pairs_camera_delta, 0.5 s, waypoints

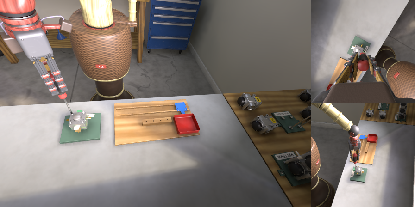R -312 -62 448, -16 61 77, -64 -66 39, 31. Camera 601, 13 -62 -77

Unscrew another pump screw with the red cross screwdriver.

position x=+2 y=+0 z=+4 rotation rx=+9.7 ry=-43.6 rz=-54.6 grip=-9
